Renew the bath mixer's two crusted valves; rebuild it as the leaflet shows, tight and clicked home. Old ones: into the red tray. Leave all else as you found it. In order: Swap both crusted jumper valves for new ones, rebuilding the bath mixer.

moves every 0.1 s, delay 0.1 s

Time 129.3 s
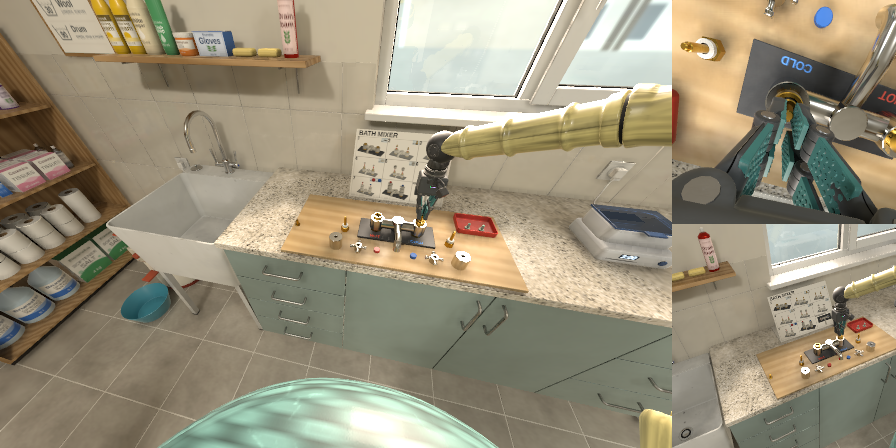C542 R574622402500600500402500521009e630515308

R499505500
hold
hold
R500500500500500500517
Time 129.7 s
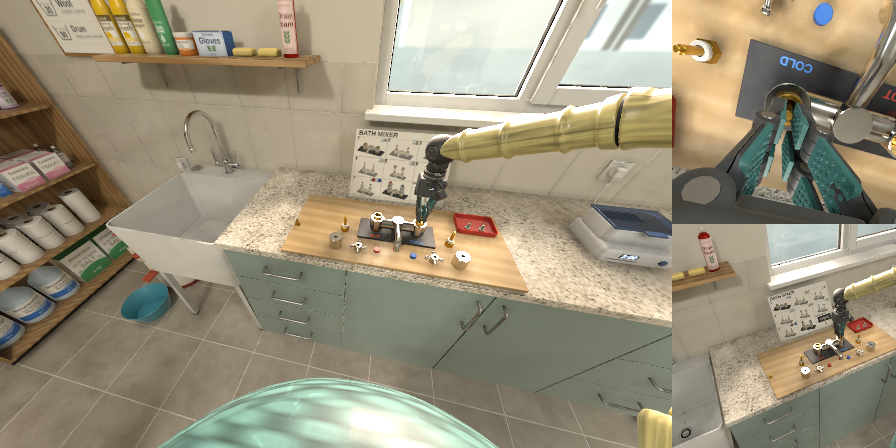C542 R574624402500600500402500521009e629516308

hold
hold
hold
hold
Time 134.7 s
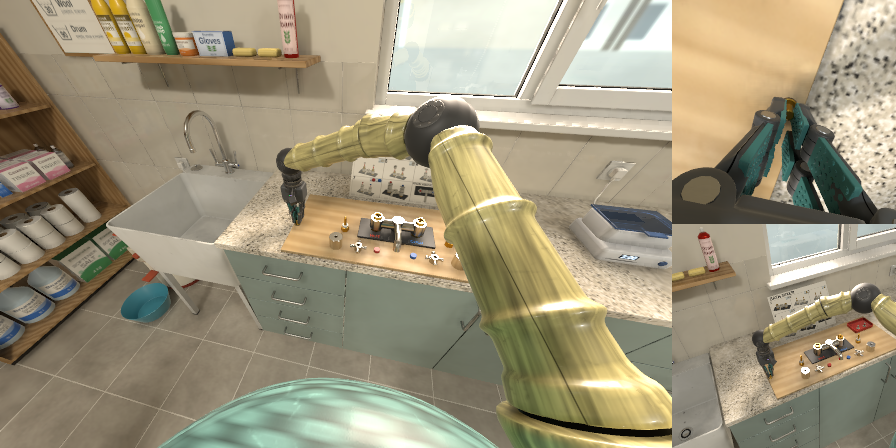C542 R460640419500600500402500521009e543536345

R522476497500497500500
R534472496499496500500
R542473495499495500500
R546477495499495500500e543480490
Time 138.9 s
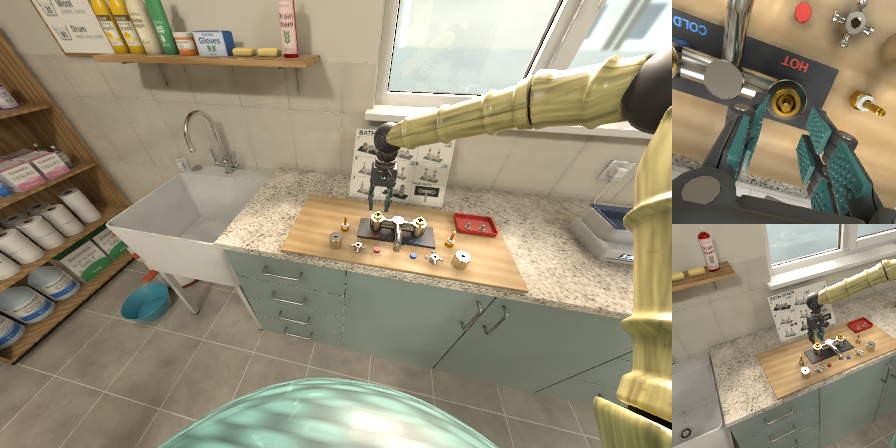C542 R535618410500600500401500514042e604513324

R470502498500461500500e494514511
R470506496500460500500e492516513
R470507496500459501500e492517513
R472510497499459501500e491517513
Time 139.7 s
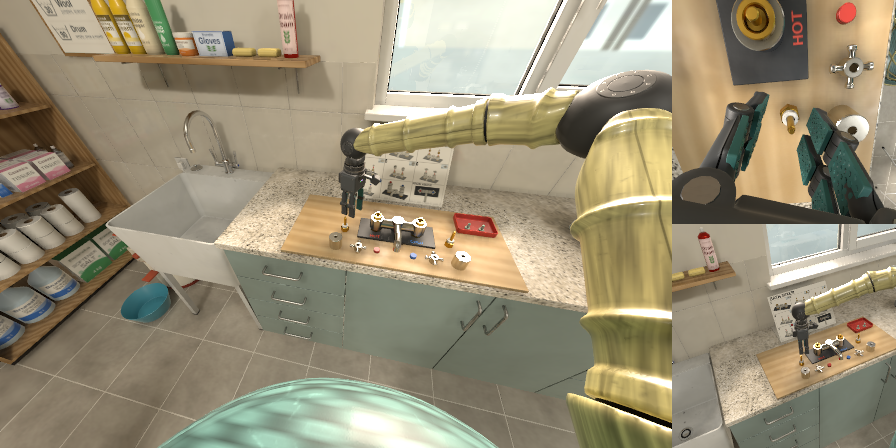C542 R511622407500600500450500413042e598527334

R490505499500471500500e499512505
R494502500500483500500
hold
hold
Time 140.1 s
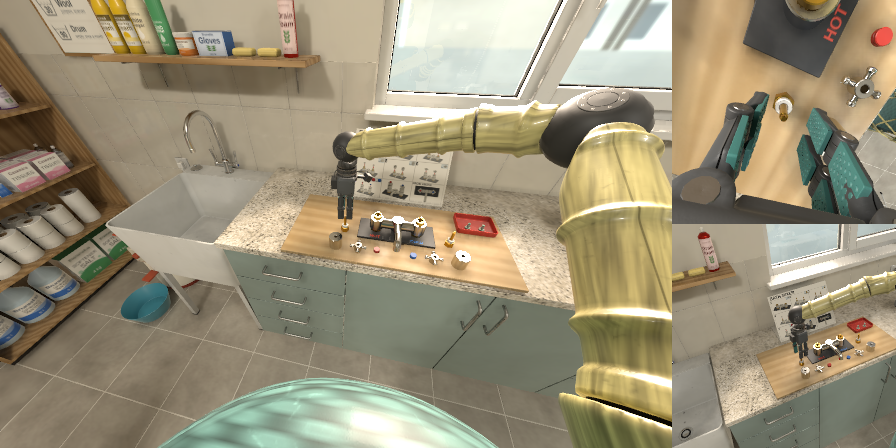C542 R507624407500600500491500400042e597531336

hold
R500506499500500500500
R500513499500499500500
R500521500
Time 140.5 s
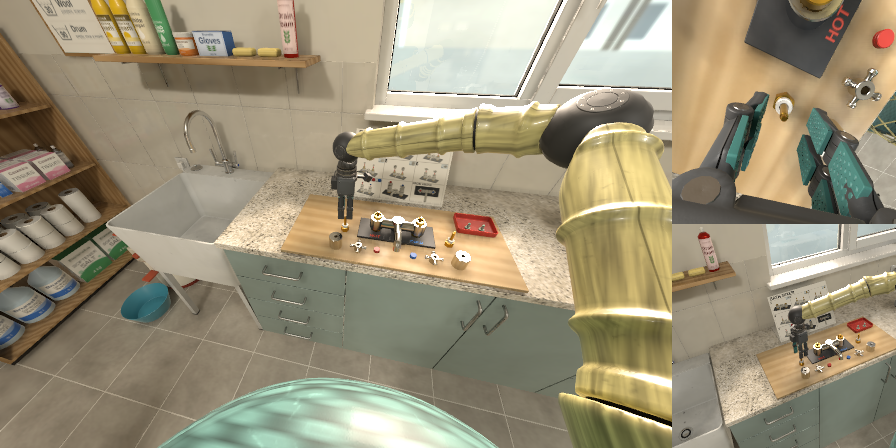C542 R507625407500600500492500400042e597532336

R500527500e501514505
R500529499e501516506
R500528500e499514505
R499522500e498511504
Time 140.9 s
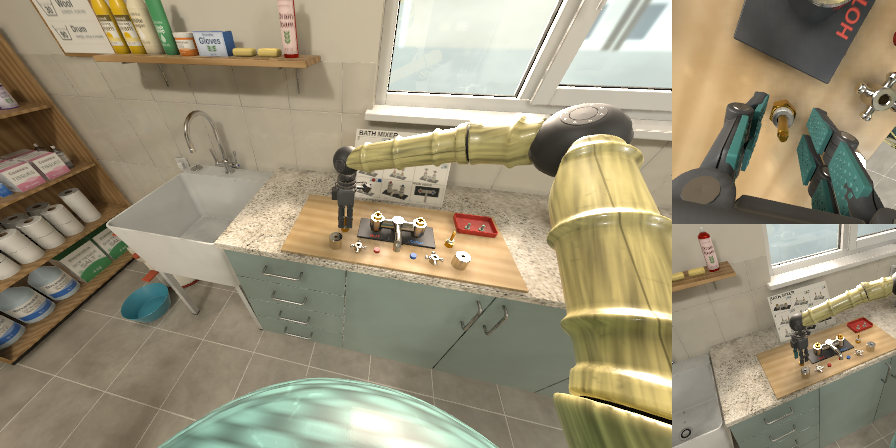C542 R507636407500600499492500400042e597538338

R500516499
R500508500
R500504500
hold
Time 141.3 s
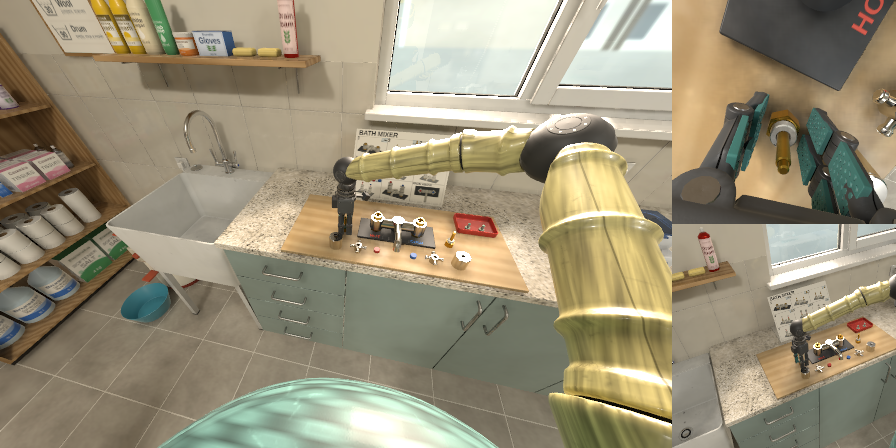C542 R507643407500600500492500400042e596541340

hold
R500500500501500500460
R500500500501500500460
R500499499500500500460
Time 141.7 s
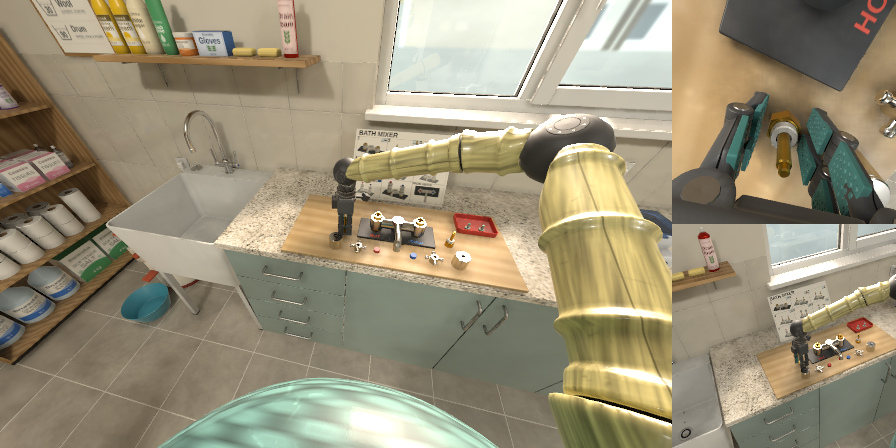C542 R507644407500600500492500400041e596541340

hold
hold
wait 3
R500496500
R500491500500498500500
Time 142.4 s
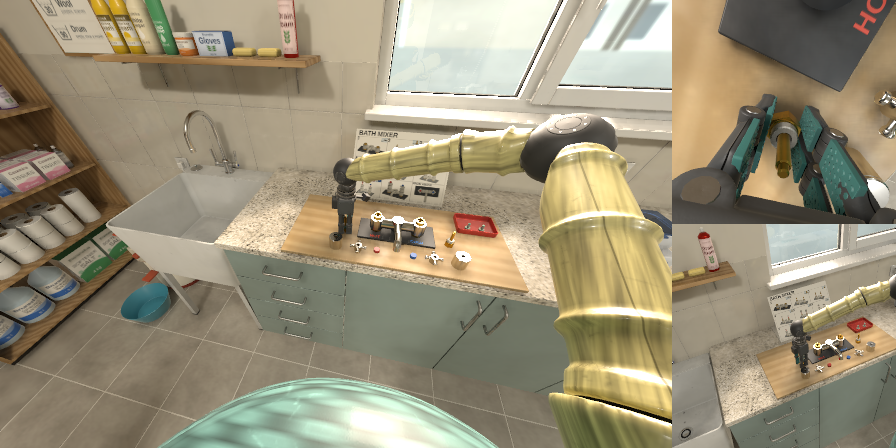C542 R507644407500600500492500400027e596541340

R501486500500487500500
R503482500500475500500e509500497
R506478500500466500500e513502496
R510476500499461500500e515500494
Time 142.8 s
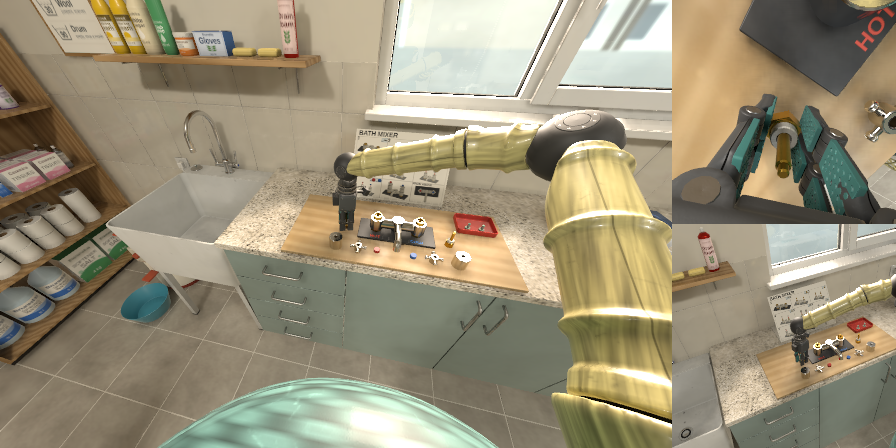C542 R508638407500600501512500401027e598540339

R513475499499458500500e517499492
R515475499499458500500e518500492
R519476500500458500500e520500491
R522478500500458500500e521500490
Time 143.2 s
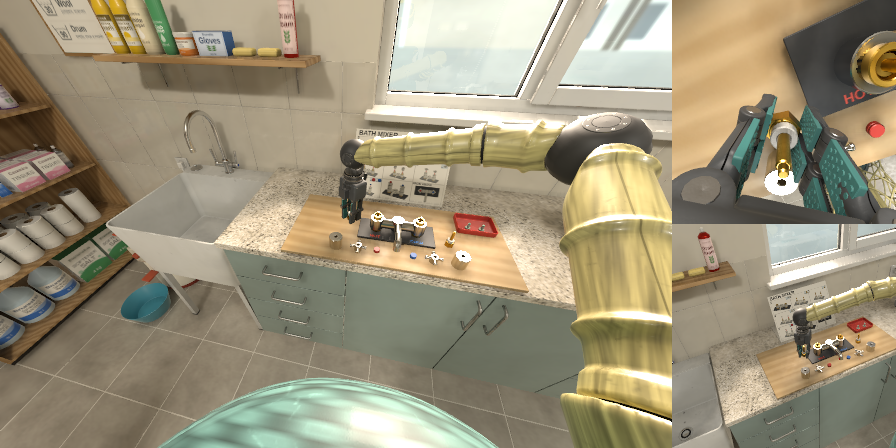C542 R513628407500600500567500426027e605540336

R524481499499458500500e522502489
R526484499499458500500e522503489
R526488500499458500500e521505490
R526491500500458500500e521507490
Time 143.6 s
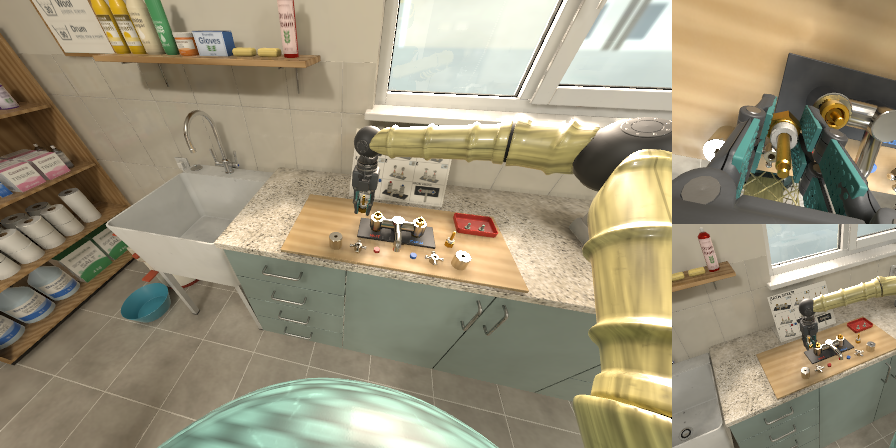C542 R524619406500600500598500481027e615540331

R523495500500458500500e519509491
R519498499499458500500e515509493
R513500500499463500500e511507495
R508502500500470500500e508507497
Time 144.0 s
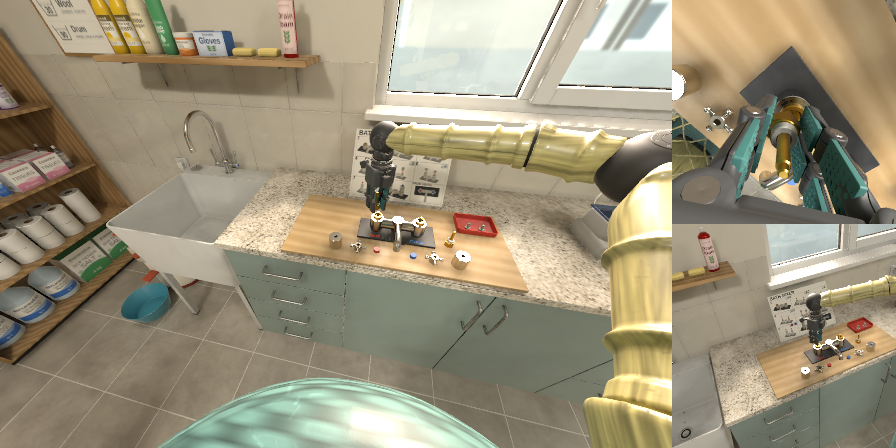C542 R534617406500600500590500543027e623544327

R505502500500483500500
hold
hold
hold
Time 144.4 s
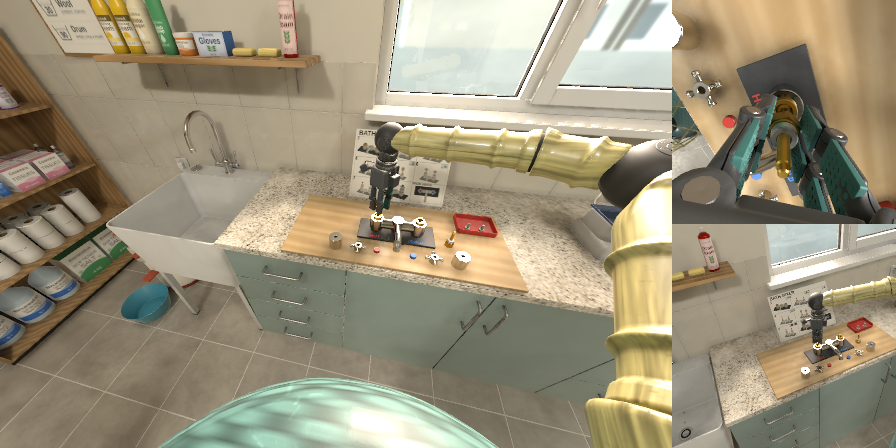C542 R537618406500600500574500567027e625546326

hold
R499502500
R498506501500501500500
R498507501500508500500
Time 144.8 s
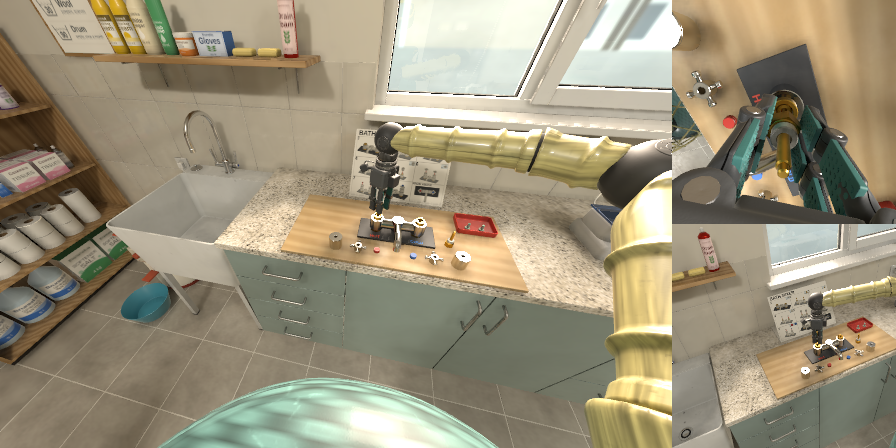C542 R536618406500600500575500567027e625546326

R499506500500515500500
R500504499501518500500e500500500
R500504499501517500500e501502500
R500505500500511500500
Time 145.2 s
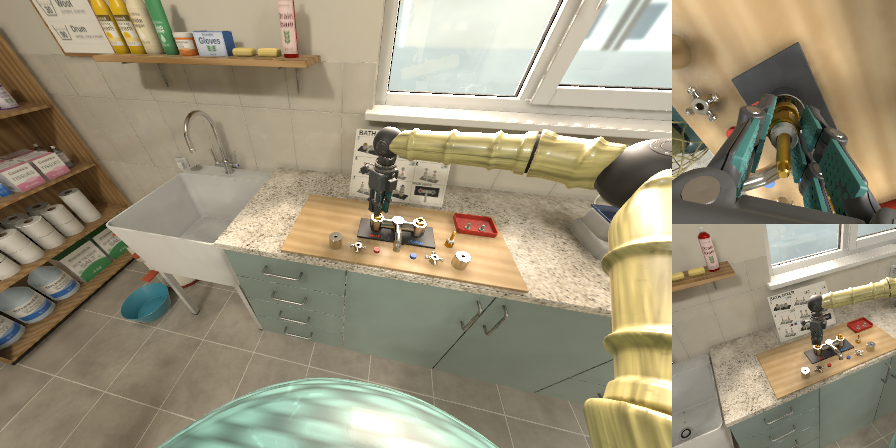C542 R536621407500600500587500549027e625546327

R500505500
R499505500
R499504500
R500502500
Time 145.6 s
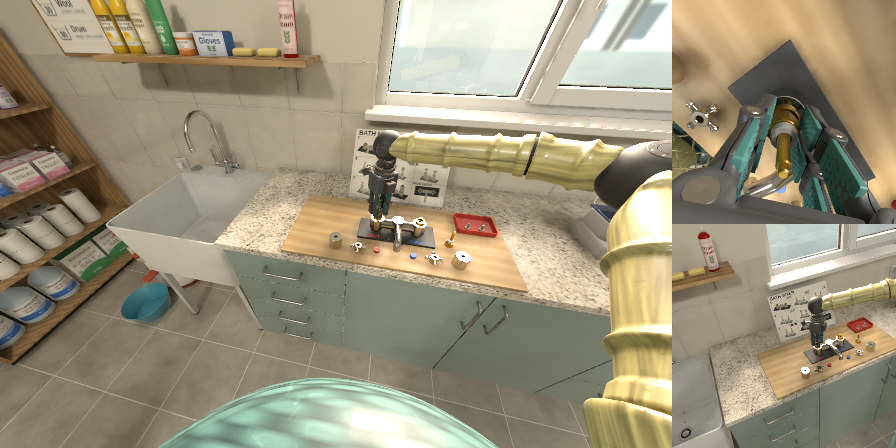C542 R536623407500600500590500543027e624547327

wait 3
R499501500
R499502500
hold
hold
R499502500500522500500e499498500
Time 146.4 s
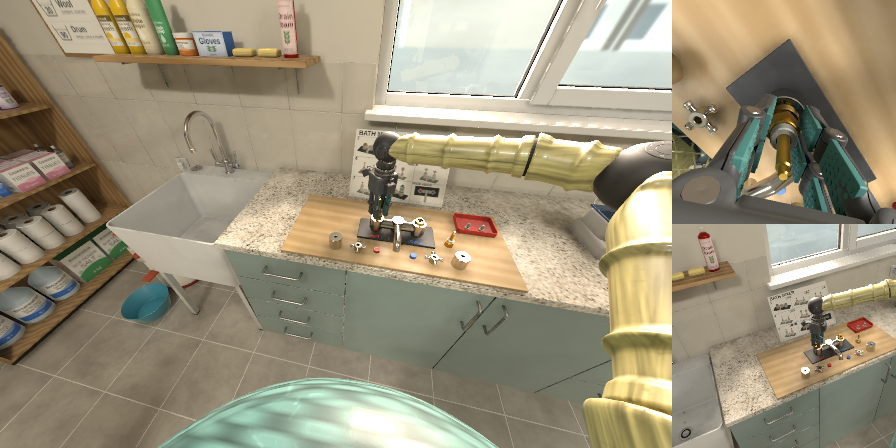C542 R536624407500600500590500543027e624547327

R499502500500544500500
R499502500500551500500e496491500
R499502500500551499500
R499502500500551499500e496491500
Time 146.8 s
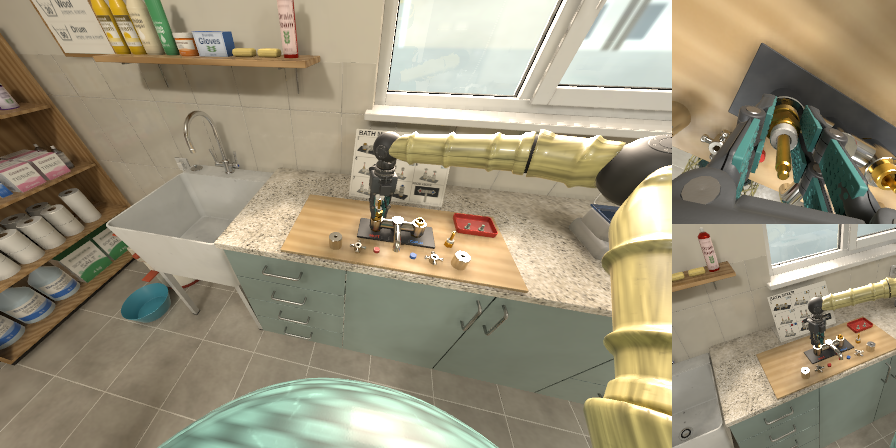C542 R536624407500600500599500483027e623543327

R498502500500552499500
R498502500500552499500e494489500
R498502500500552499500
R498502500500551499500e493489500
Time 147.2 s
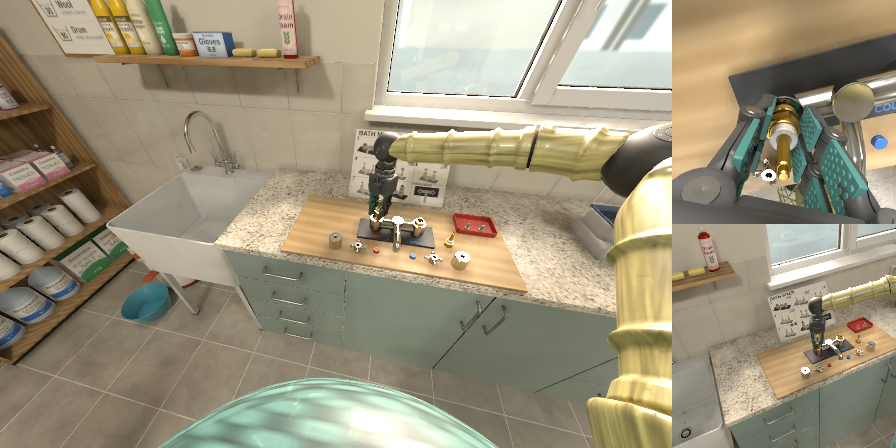C542 R536624407500600500559500419027e621538326

R498502500500551499500
R498502500500552499500e493488500
R498502500500552499500
R498502501500552500500e491486499
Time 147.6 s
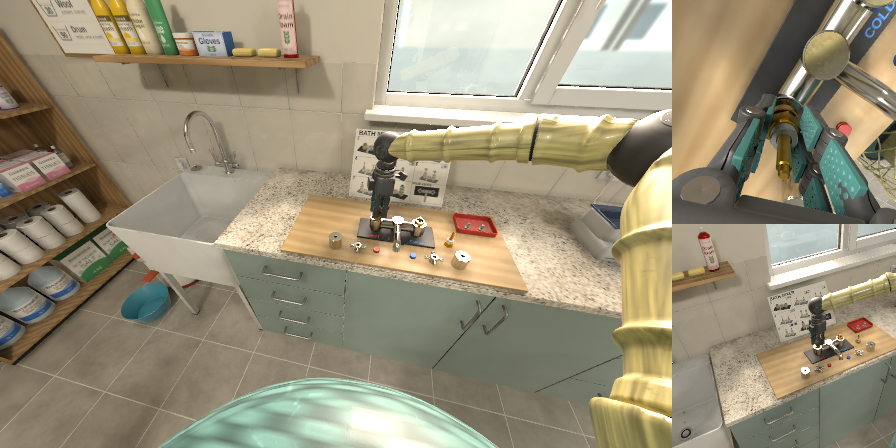C542 R536624407500600500495500400027e619534326

R498502501500552500500e490487500
R498501501500551499500e490487500
R498501501500552499500
R498501501501552499500e488483499
